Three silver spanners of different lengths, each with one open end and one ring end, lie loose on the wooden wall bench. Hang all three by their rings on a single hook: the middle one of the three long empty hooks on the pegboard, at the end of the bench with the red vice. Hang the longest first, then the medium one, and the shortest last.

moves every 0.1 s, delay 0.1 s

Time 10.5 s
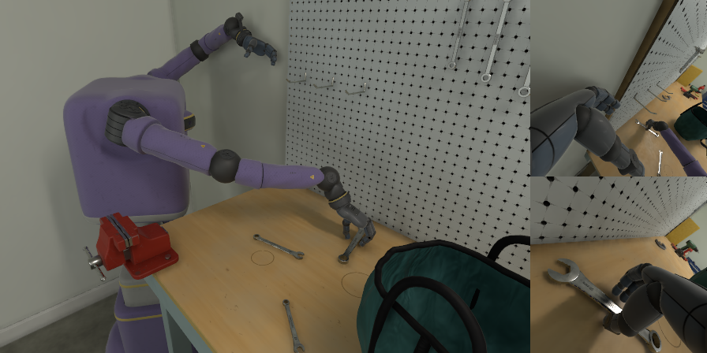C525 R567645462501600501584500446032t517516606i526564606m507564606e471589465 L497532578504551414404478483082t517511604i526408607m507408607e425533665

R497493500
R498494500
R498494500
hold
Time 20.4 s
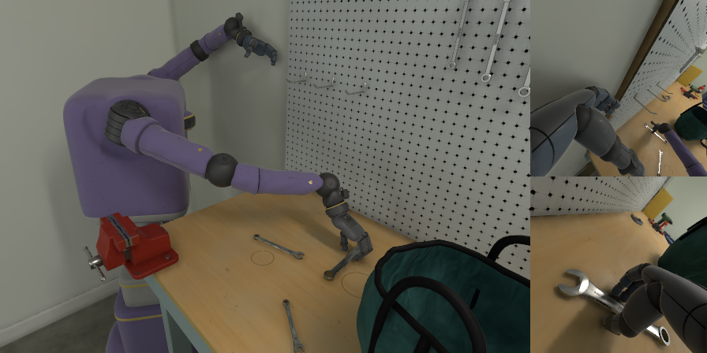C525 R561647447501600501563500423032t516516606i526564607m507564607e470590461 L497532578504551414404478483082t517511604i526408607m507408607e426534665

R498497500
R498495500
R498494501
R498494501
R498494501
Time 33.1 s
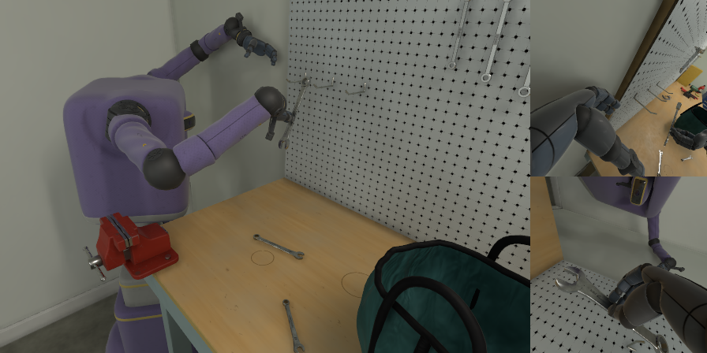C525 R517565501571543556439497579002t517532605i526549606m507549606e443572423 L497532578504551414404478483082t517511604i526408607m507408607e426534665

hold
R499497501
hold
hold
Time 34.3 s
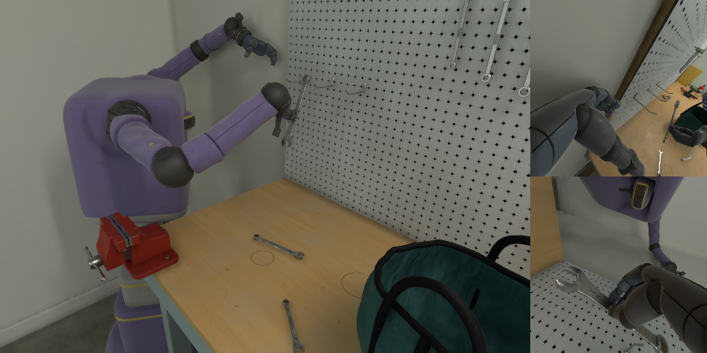C525 R518564502569543558436499577002t517532605i526549606m507549606e447572426 L497532578504551414404478483082t517511604i526408607m507408607e426534665

R509509512501500502500
R507507510501501501500
R506505508501501500500
R505504506501500499500
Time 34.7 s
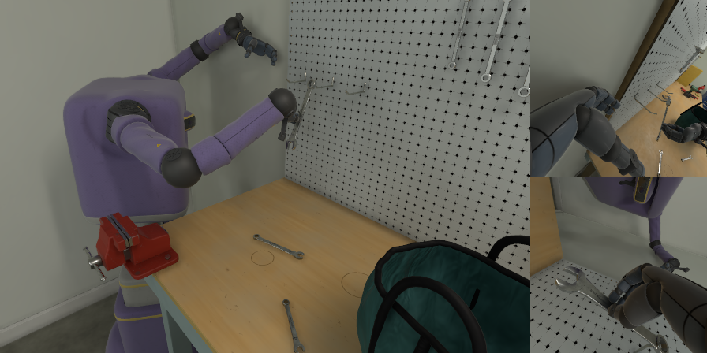C525 R523568507569544558437496577002t517532605i526549606m507549606e451574429 L497532578504551414404478483082t517511604i526408607m507408607e426534665

R504504506502500498500
R504504506502500498500
R505504506502500497500
R505504506502500497500
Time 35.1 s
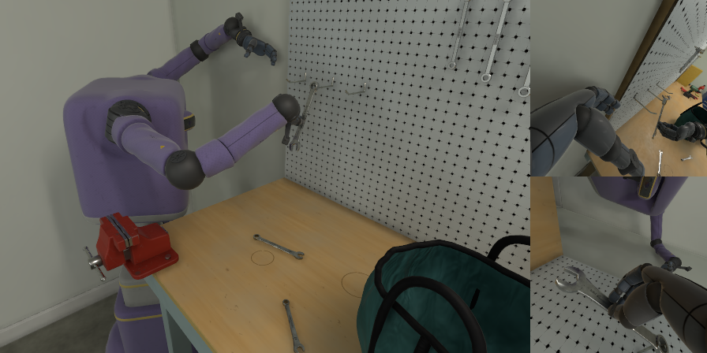C525 R525570509569541559436496577002t517532605i526549606m507549606e453576431 L497532578504551414404478483082t517511604i526408607m507408607e426534665

R505504506502500497500
R505504506503500497500
R506503507503500496500
R507503509503500496500
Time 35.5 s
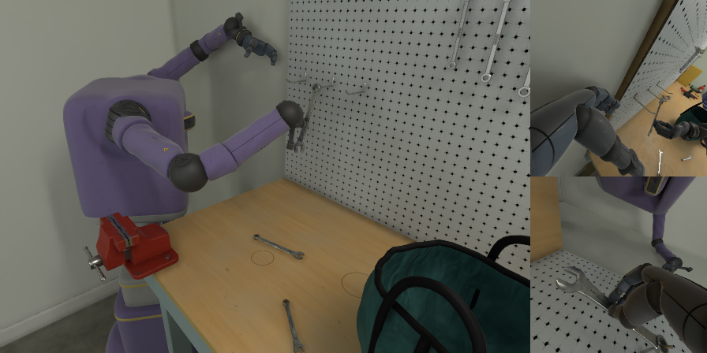C525 R529573511571535561436496577002t517532605i526549606m507549606e454579433 L497532578504551414404478483082t517511604i526408607m507408607e426534665

R509502510504500495500
R510502510504500495500
R510502511504500495500
R510501511504500495500e508505511
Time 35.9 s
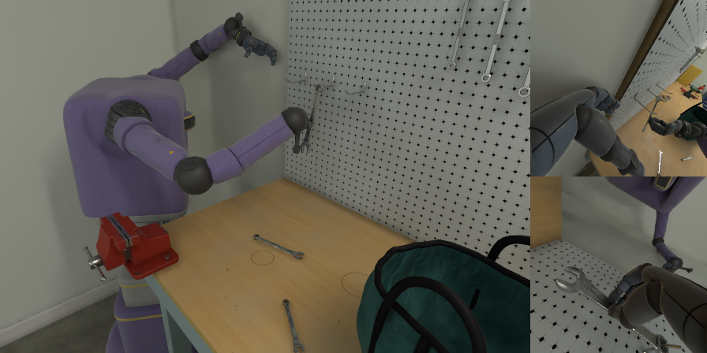C525 R533574515573527563436496577002t517532605i526549606m507549606e456582436 L497532578504551414404478483082t517511604i526408607m507408607e426534665

R510501511504500495500
R510501511503500495500
R510502511503500496500
R510502510504500496500
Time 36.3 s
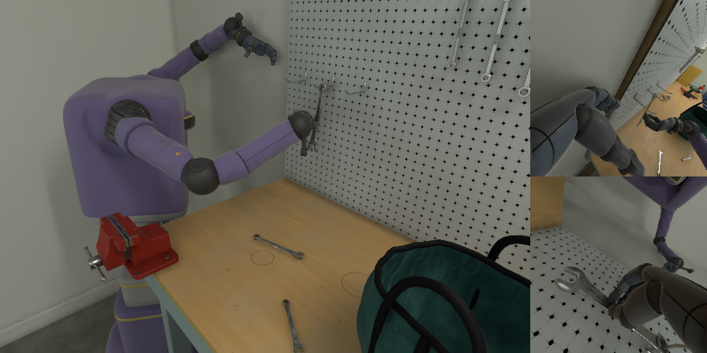C525 R539575520575518564436496576002t517532605i526549606m507549606e460585441 L497532578504551414404478483082t517511604i526408607m507408607e426533665

R510502510504500496500
R509502510504500496500
R506502508502500497500
R503503505
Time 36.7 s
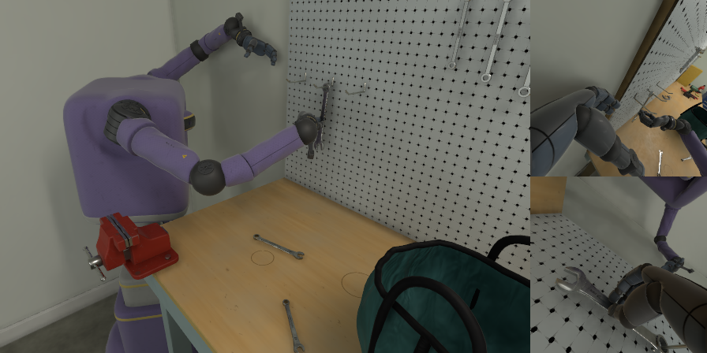C525 R543577524575510565435495576002t517532605i526549606m507549606e463589446 L497532578504551414404478483082t517511604i526408607m507408607e426533665

R500502502500500499500
hold
R498500500
hold
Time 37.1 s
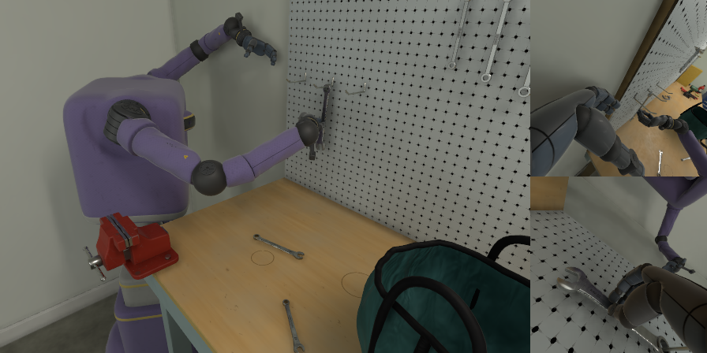C525 R544577525576509565435496576002t517532605i526549606m507549606e463590448 L497532579504551414404478483082t517511604i526408607m507408607e425533665

R499498500500500500500
hold
hold
hold
R498499500t502522490
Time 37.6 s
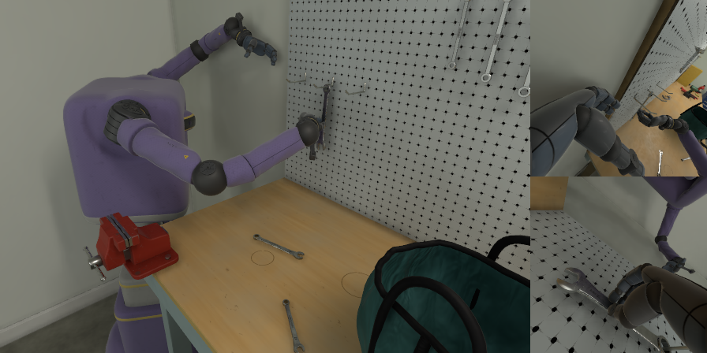C525 R544577525576509565435496576002t517532605i526549606m507549606e463590448 L497532579504551414404478483082t517511604i526408607m507408607e426534665

Rt502517493i500490494m500496498
R498501500t500502499i500501499m500504500
Rt499489501i500511501m500509501
Rt499485501i500513501m500510501
Rt500486501m500511501
Rm500506500
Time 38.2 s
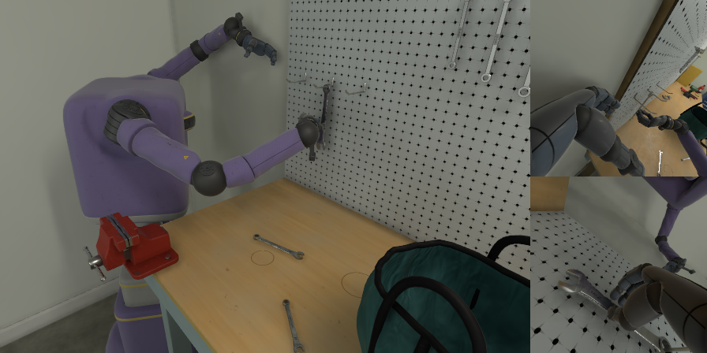C525 R544578525576509565435496576016t517525605i526557606m507557606e463590448 L497532578504551414404478483082t517511604i526408607m507408607e426533665

Rt500498500i500502500m500502500
hold
hold
hold
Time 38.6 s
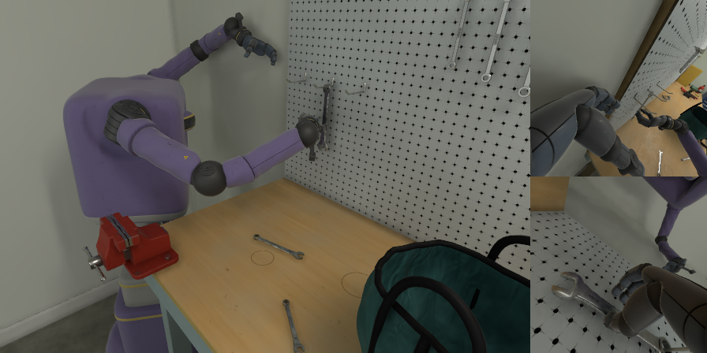C525 R544578525576509565435496576028t517518605i526562606m507562606e463590448 L497532578504551414404478483082t517511604i526408607m507408607e426533665

hold
R498499500
R492499496
R484498489
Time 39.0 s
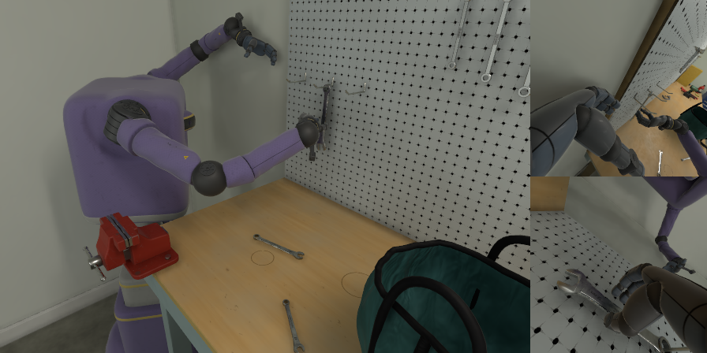C525 R544578525576509565435496576028t517518606i526562606m507562606e463590448 L497532578504551414404478483082t517511604i526408607m507408607e426533665

R476497480500501501500
R469498473
R468502469499503505500e470495465
R471506470499506509500e469488465
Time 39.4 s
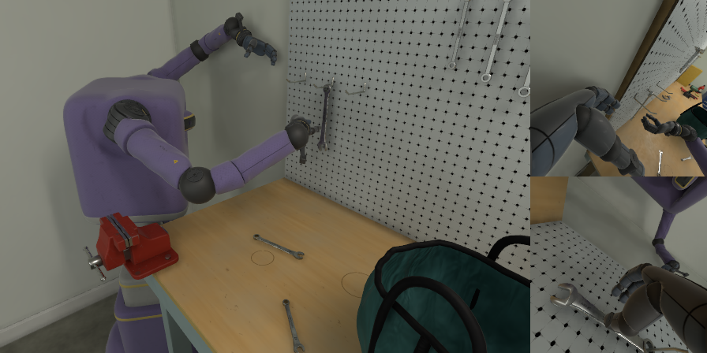C525 R535578517576510564436495577028t517518606i526562606m507562606e455591438 L497532579504551414404478483082t517511604i526408607m507408607e425533665

R479510475499508513500e474488473
R487512480500510515500e480489481
R492513482499510515500
R492514482499510515500
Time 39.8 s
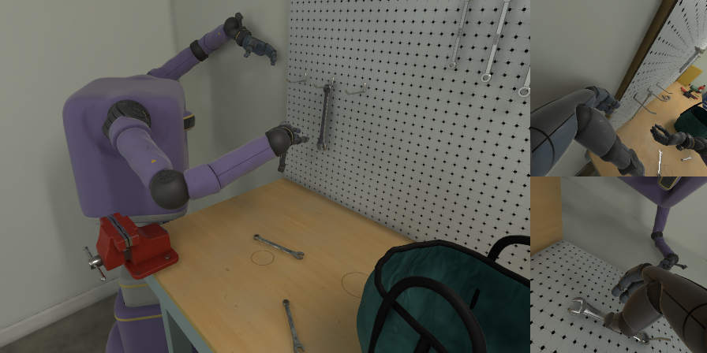C525 R526582506580524555447486584028t517518606i526562606m507562606e443586426 L497532578504551414404478483082t517511604i526408607m507408607e426533665

R491513483499510515500
R491513483499510515500
R492512482499510515500
R492512483499510515500
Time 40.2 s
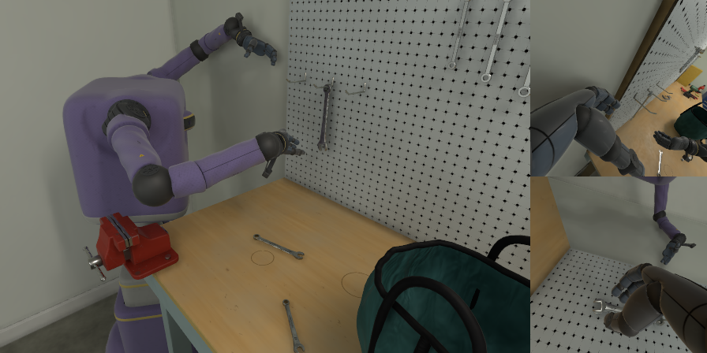C525 R523589498579544542465477591028t517518606i526562606m507562606e436580420 L497532578504551414404478483082t517511604i526408607m507408607e426533665

R492513483499510515500
R492514482499510515500
R492513482499510515500
R492513483499510515500
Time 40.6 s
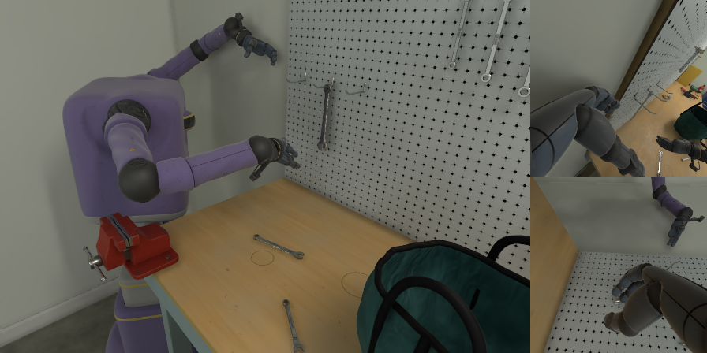C525 R520596490573561530484472595028t517518606i526562606m507562606e431575417 L497532578504551414404478483082t517511604i526408607m507408607e426533665

R493513483499511515500
R493514483499511515500
R493514483499510516500
R493513482499510515500
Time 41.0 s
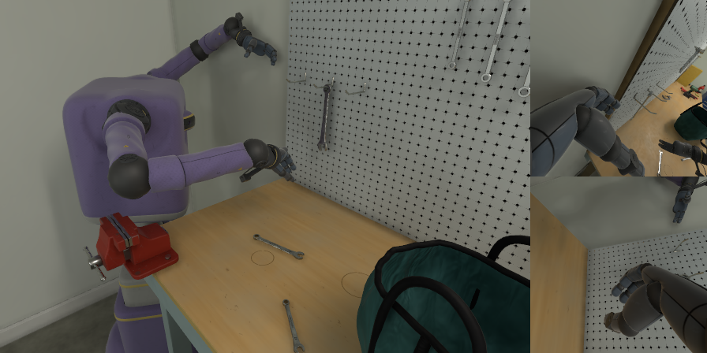C525 R517603482561577519506472596028t517518606i526562606m507562606e427572415 L497532578504551414404478483082t517511604i526408607m507408607e426533665

R493513482498510515500
R492514482498510515500
R493514483499510515500
R493514483499510515500
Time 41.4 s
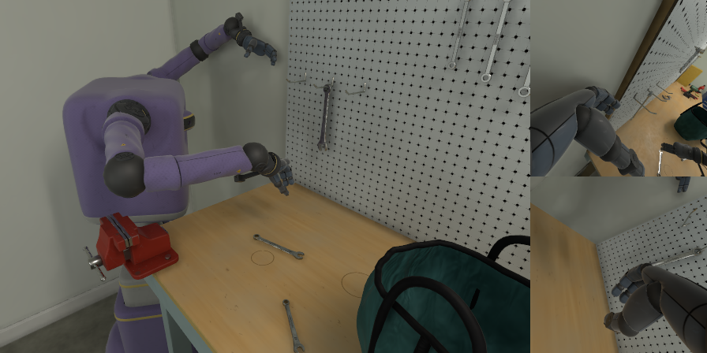C525 R514610474544589510525477594028t517518606i526562606m507562606e426571414 L497532578504551414404478483082t517511604i526408607m507408607e426533665

R493514482499510515500
R493514482499511515500
R493514482499511516500
R493514483499510515500
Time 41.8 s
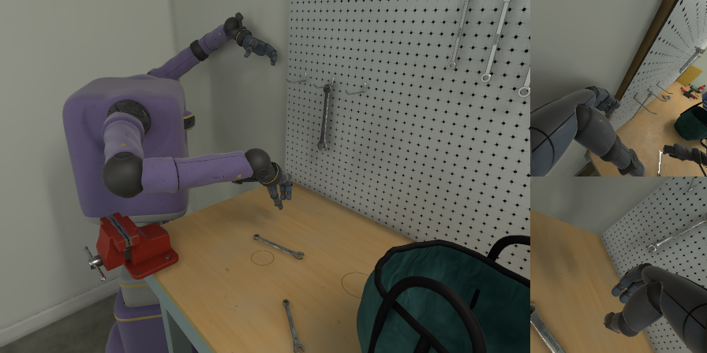C525 R511617466523597503544486589028t517518606i526562606m507562606e425571414 L497532578504551414404478483082t517511604i526408607m507408607e426533665

R494520484499509514500
R495527487499507512500
R496532491499505508500
R497535496
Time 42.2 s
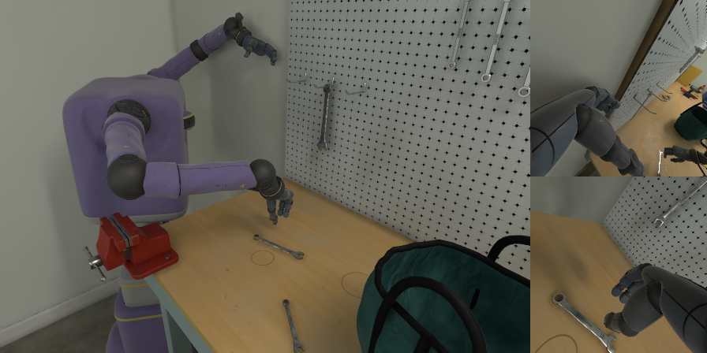C525 R509626459503600501557498582028t517518606i526562606m507562606e427573415 L497532578504551414404478483082t517511604i526408607m507408607e426533665

R498531499
R498525501500500500500
R499514500
hold
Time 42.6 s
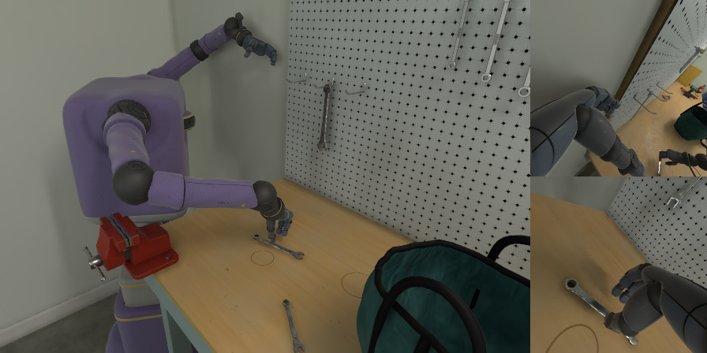C525 R508640457499600500559500581028t517518606i526562606m507562606e429577416 L497532578504551414404478483082t517511604i526408607m507408607e426533665

R499499501
hold
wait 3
R499497501
hold
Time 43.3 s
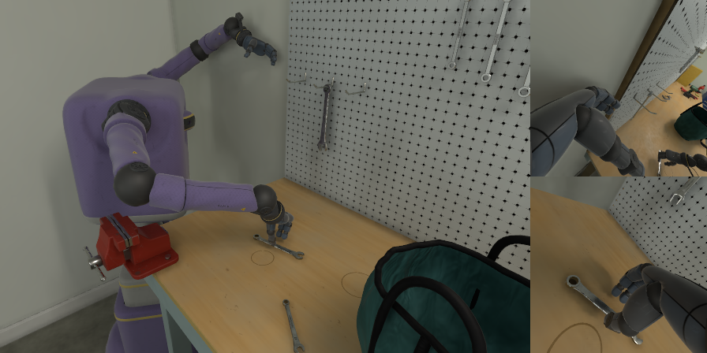C525 R508642457499600500559500581028t517518606i526562606m507562606e429578416 L497532578504551414404478483082t517511604i526408607m507408607e426533665

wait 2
R499499501
R499501500500501500500
R499503499500502500500
R499504499500502500500
